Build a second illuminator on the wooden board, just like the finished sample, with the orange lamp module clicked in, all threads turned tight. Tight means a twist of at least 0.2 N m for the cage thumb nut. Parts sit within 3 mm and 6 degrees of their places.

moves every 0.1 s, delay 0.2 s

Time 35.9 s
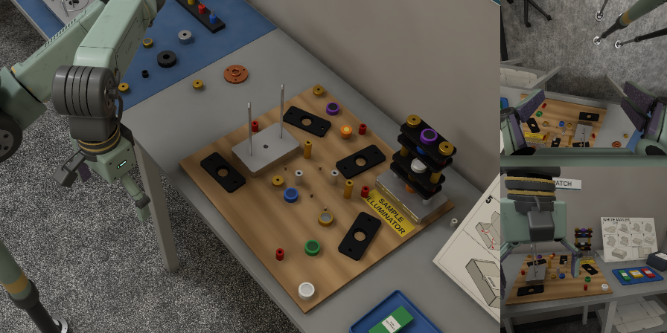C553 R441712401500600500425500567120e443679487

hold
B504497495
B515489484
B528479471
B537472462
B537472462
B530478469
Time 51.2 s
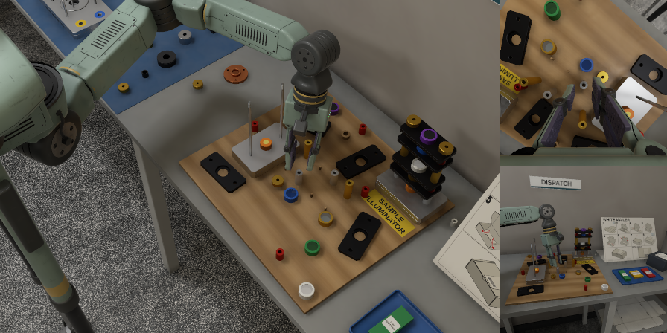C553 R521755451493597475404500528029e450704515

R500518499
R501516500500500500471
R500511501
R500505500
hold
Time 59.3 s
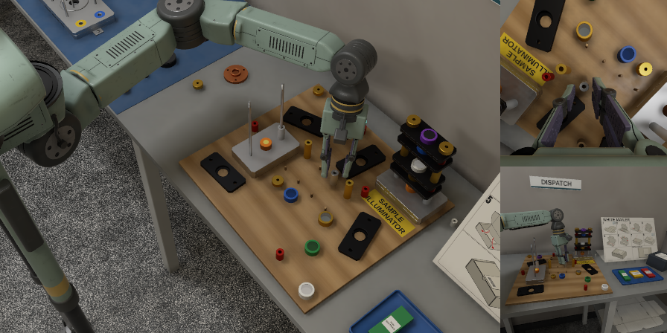C553 R540762451494597475403500524027e462708505

hold
hold
hold
R500491500
R500481500
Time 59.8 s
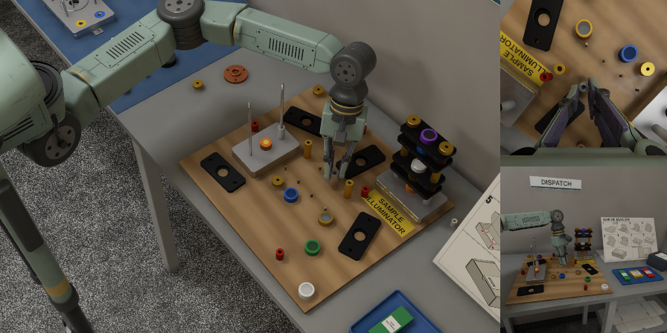C553 R540762451494597475403500524015e462708506

R498465501
R494454502
R489447504
R482447505
R476450508
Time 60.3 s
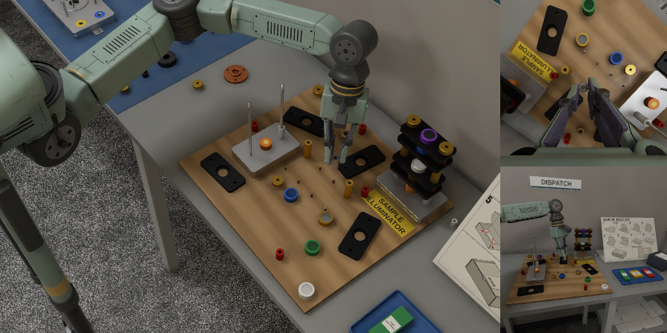C553 R538747452494597475403500524015e461702505

R471454510
R466459512
R462463512e469480514
R458468514
R455473515
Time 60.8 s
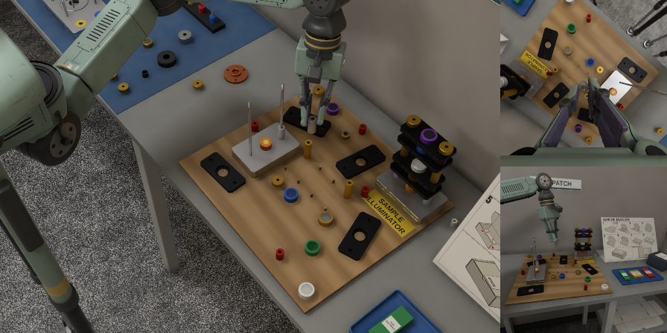C553 R524723457495597475403501524015e451690510

R452479516
R452487516
R461494513
R474500509
R488502504
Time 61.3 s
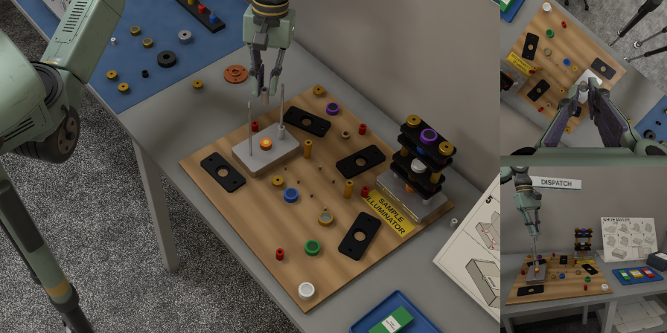C553 R501712464495597475403501524015e432685519

hold
hold
hold
R500503500
R500506501
R500508501
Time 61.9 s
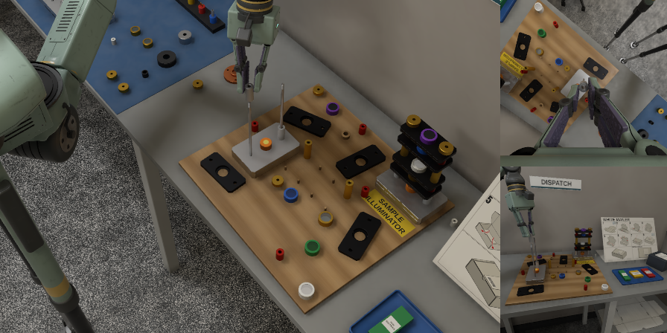C553 R496712465494597475403500524015e426686521

R500509501
R500513500
R500520500
R500532500
R500544500
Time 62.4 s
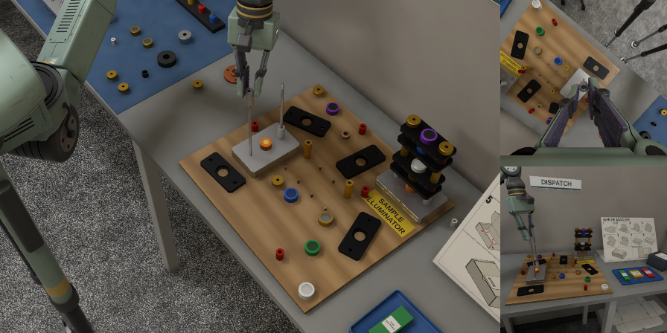C553 R496716466494597475403500524015e425688522

R500550500e496522507
R500551500
R500551500500500500500
R500550500
R500539500
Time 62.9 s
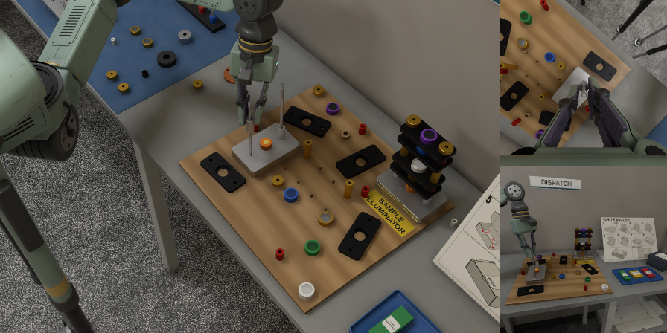C553 R496738466494597475403500524015e424699526

R500527500
R500515500
R500507500500500500512
hold
hold
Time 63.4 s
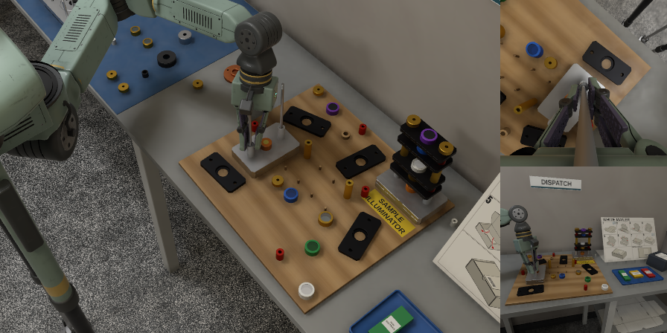C553 R496756466494597475403500524015e423708527

hold
hold
hold
R500491500
R500480500
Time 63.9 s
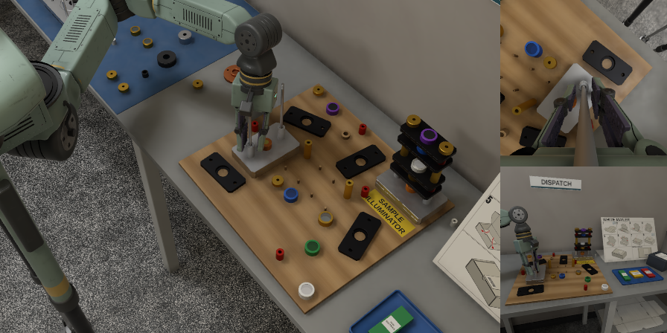C553 R496757466494597475403500524027e423708527

R500466500
R500456500
R500450500
R500450500
R500450500
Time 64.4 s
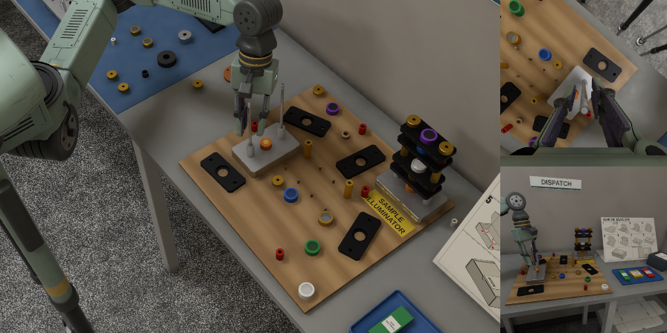C553 R496742466494597475403500524027e423702526

R500451500
R500455500
R501463499
R506476494501501500500
R512492488
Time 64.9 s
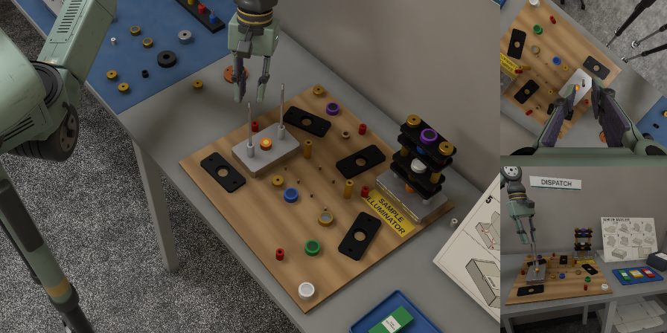C553 R496717466494597475403500524027e425690523

R522509478502503500500e525494488
R530521471503504499500
R533528467504505499500
R533531467504505498500
R533533467504506498500
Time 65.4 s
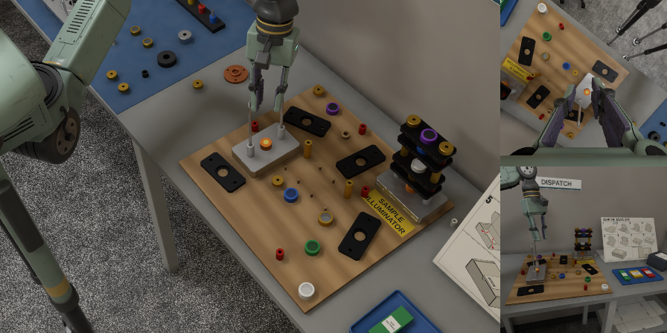C553 R504717458493597478404499528027e436685517

R533534468505507497534
R533535468505507497500
R532535468506507496500
R532535468506507496500
R532535468505508496500
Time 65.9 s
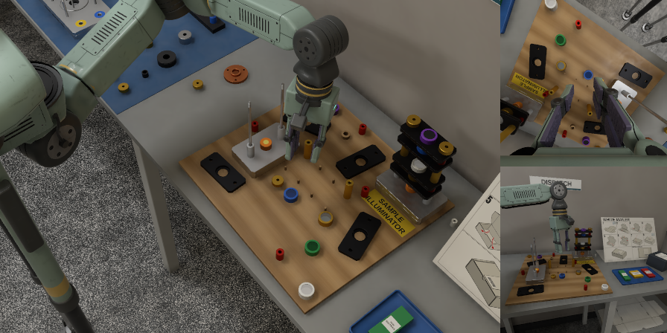C553 R523735439494599488408499540037e456689505

R532536468504507497500
R532536468504506497500
R532536468504505497500
R531533470503504497500
R524526476502503497500
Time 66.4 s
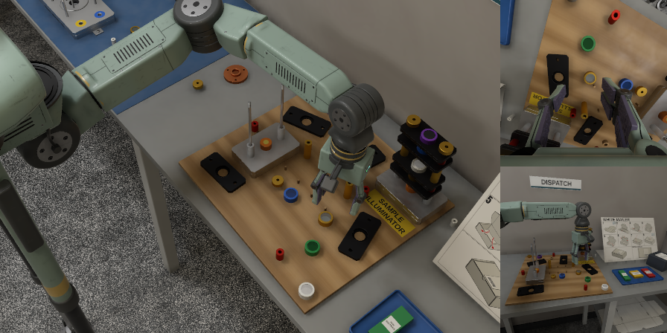C553 R539753423497600497414499550061e474695489

R516518484501502498500
R508509493
hold
R501500500
hold
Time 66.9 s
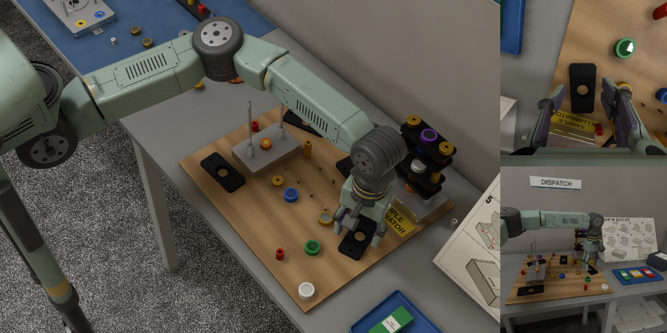C553 R548763414499600500416500554061e482701475

R500501500
R500504500
R500508500
R500510499
R500510499500501500460
R500506499500501500460
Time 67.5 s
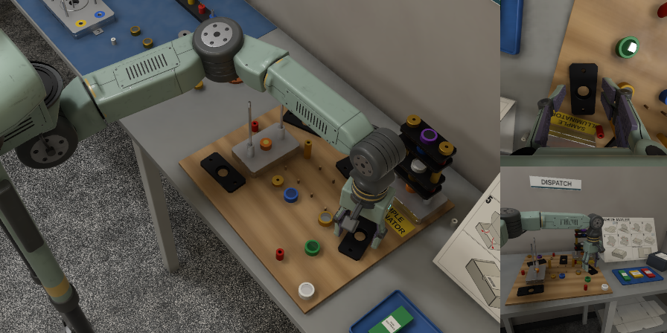C553 R548765414500600500416500554061e482702475

R500503500500500500460
R500501500500500500460
R500501500500500500460
R500501500500500500490
R500501500500500500490
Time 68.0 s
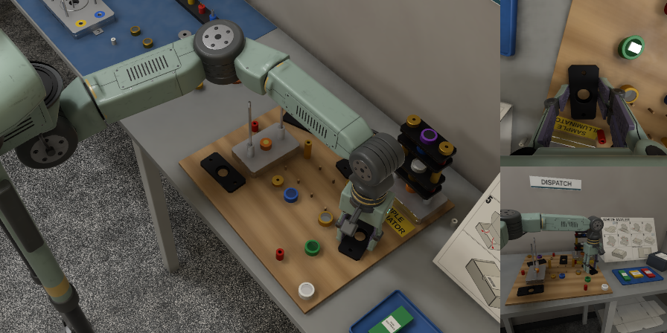C553 R548767413500600500416500554048e483703475

R500501500500500500490
hold
hold
R500491501
R498480503500501500500
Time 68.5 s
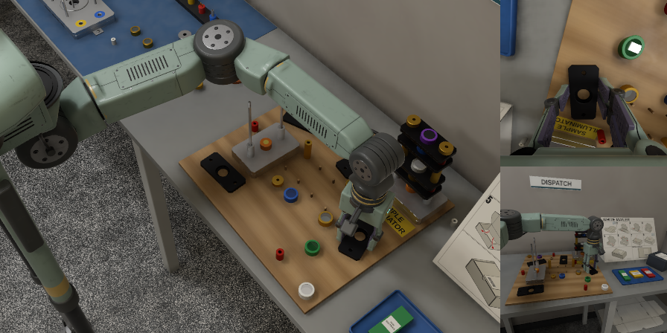C553 R548767413500600500416500554047e483703475

R492464509500502499500
R485454517500504500500
R479451525500506500500
R475455528500507501500
R473458532500507501500
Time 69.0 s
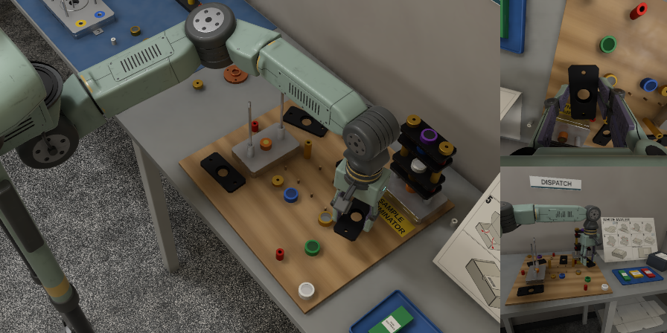C553 R544752418501600500418501558047e479696479

R471460534500507501500
R470463536500508501500
R468465537500509501500
R468468537500509501500
R467470539501509500500
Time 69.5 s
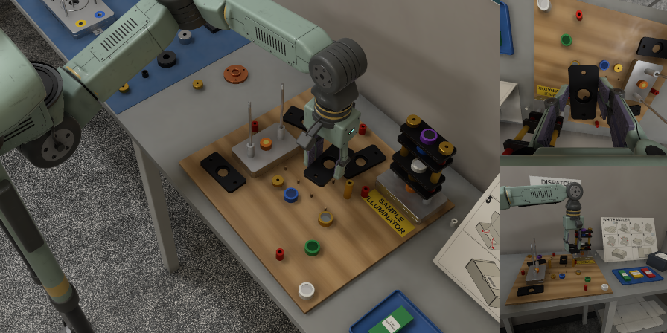C553 R530732435501600499427501568047e466686495

R465473540501508501500
R464476542500507501500
R464483543500506501500
R465490542500505501500
R471498533500504501500
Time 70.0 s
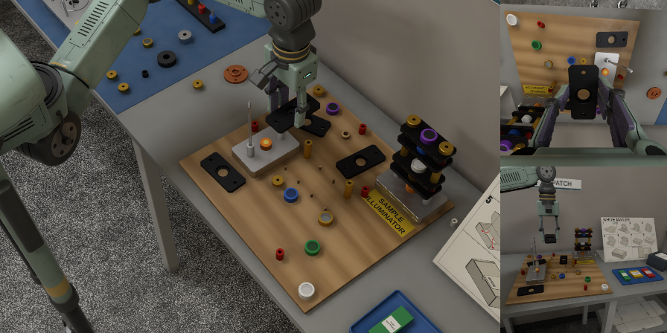C553 R512718455501600500437501578047e447682510

R480503523500503501500
R491504511
hold
hold
R500500500
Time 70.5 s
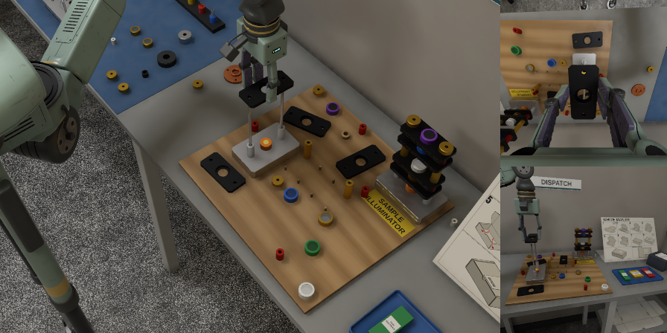C553 R501717468500600500441500581047e432685519

hold
R500502501
R500503501
R500506500
R500508500
R500512500
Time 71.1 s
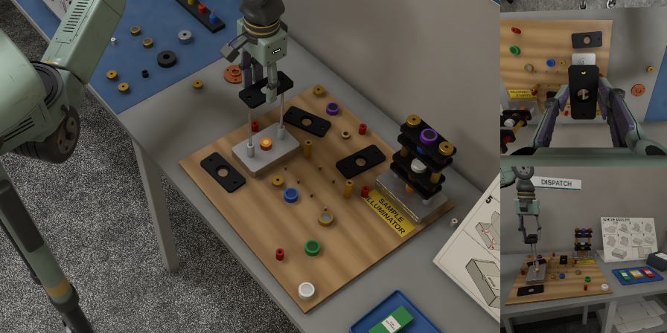C553 R501718468500600500441500581047e432685519

R500515500
R500521500e497507504
R500527500
R500529500
R500529500
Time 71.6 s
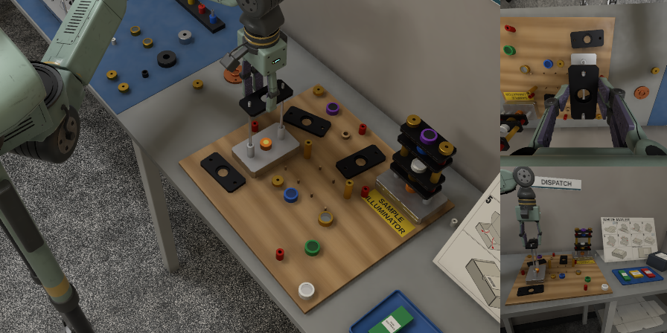C553 R501725468500600500441500581047e432688520

R500529500
R500529500
R500529500
R500529500
R500525500
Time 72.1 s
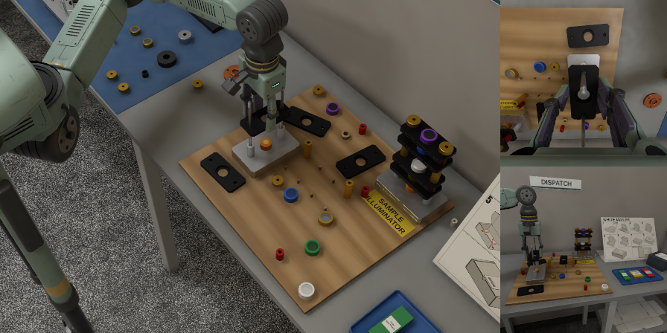C553 R502740468500600500441500581047e431696522

R500519500
R500512500
R500506500500499500511
hold
R500501500
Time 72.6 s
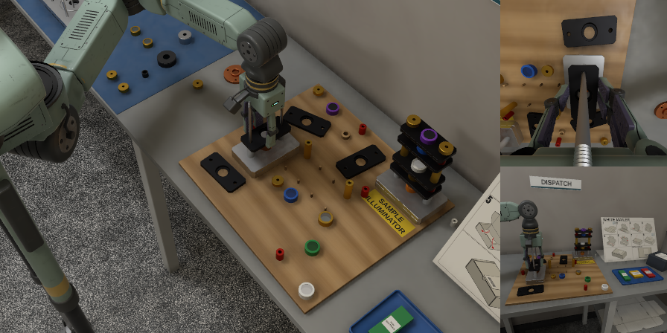C553 R501752468500600500441500581047e431701524

hold
hold
hold
R500492500
R500483500
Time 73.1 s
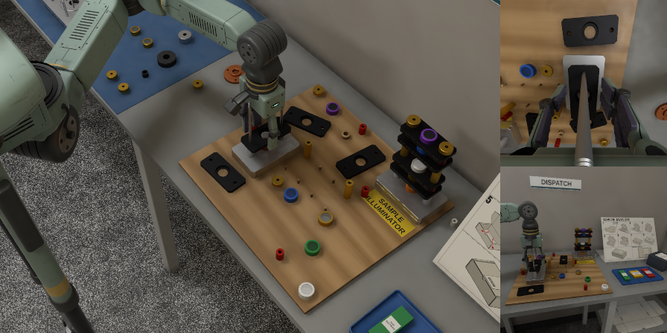C553 R502753468500600500440500580059e431701524

R500474500
R500471500
R500469500500499500500
R500468499500497500500
R501464498500496500500
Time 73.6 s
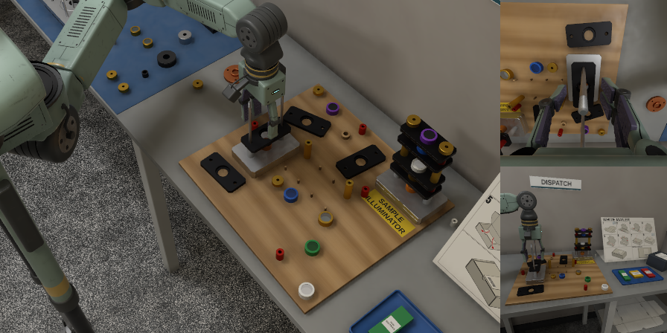C553 R501742468500600500440500580059e431697523

R503459496500495500500
R506456492500493500500
R510457486500492500500
R514470481500492500500
R517487477500493500500
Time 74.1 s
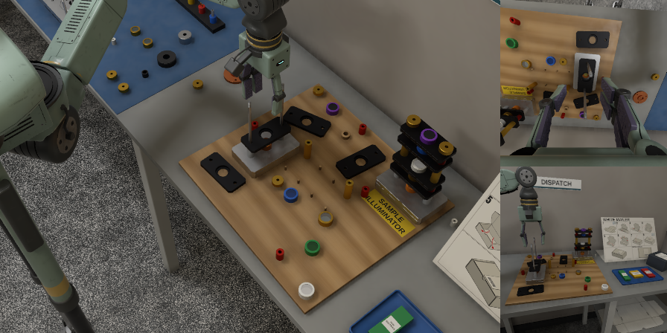C553 R503722465500600500433500574059e433686519

R522507471500491500500
R525521466500488500484
R526534465500487500500
R525540467500486500500
R523544470500486499500
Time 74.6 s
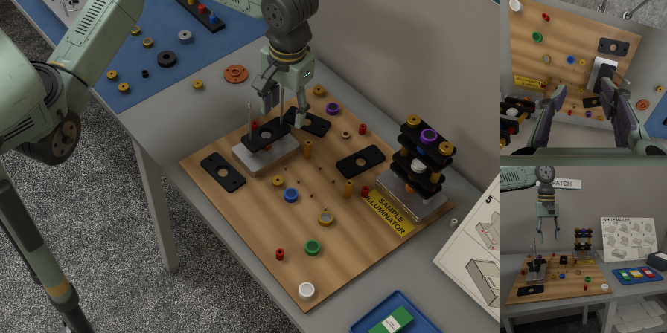C553 R513721451500600500421500562055e445680510

R522545471500487499500
R521546471499488499500
R521547472499489499500
R521547473500491499500
R520544474500492499500
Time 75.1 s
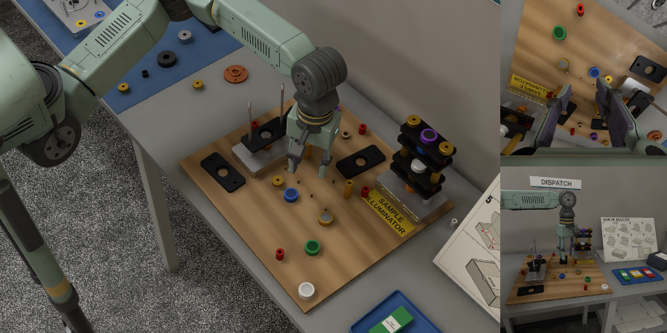C553 R525743436500600500409500542043e460686501

R516535479500494499500
R510523486
R506511493499499499500
R502504497499499500500
hold
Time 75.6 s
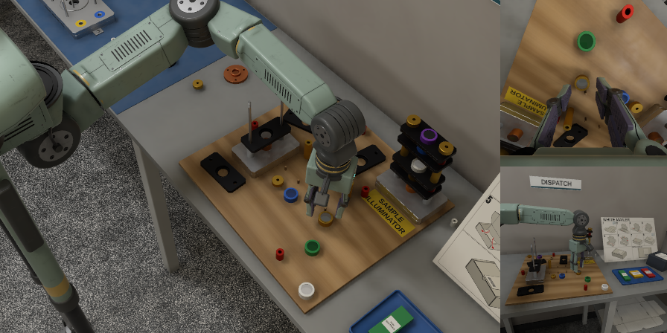C553 R533761425500600501405500533043e471695492

hold
R500504500
R500509500
R500512500
R500510499500500500460
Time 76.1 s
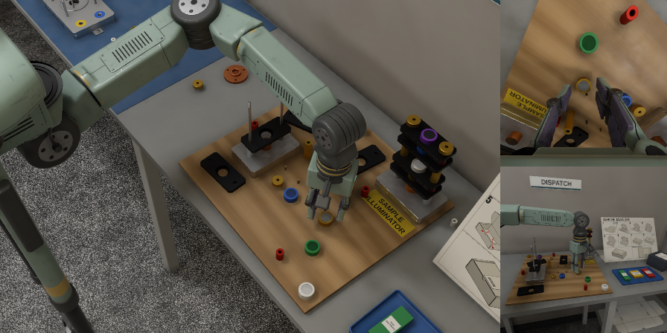C553 R533762425500600500405500532043e472696491

R500507499500500500460
R500504500500500500460
R500501501500500500462
hold
R500500500
